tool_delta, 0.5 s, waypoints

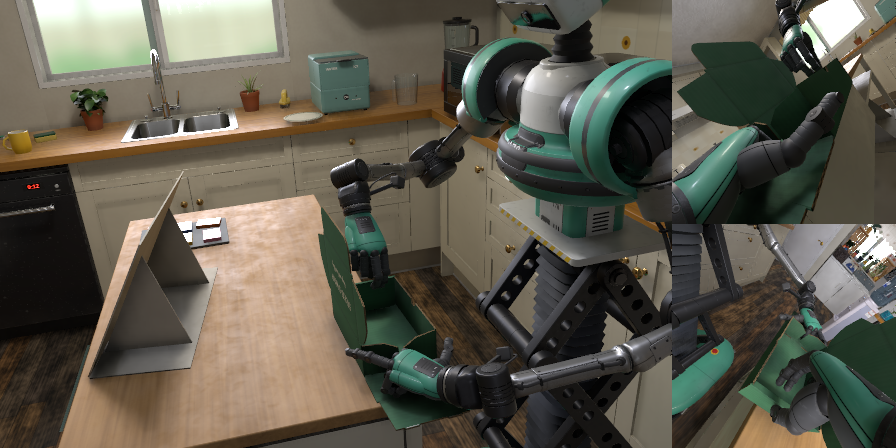R 35 576 1063, -4 100 6, 27 6 -96, 26, tips 15 26 124, 24 67 125, 7 67 125, -10 41 70, -22 39 59. L 52 677 833, -44 82 38, 64 58 -51, 0, tips 118 -38 42, 21 -44 62, 4 -44 59, -20 -145 97, -24 -37 54. Base. Camera 1516, -3 39 92, 100 8 0

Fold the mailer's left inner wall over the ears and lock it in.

R477560522497494502501t500500500i500500500m500500500r500500496l500500500 L500507510501501500500t500500500i500500502m503501507r506496495l500499501 B500500500
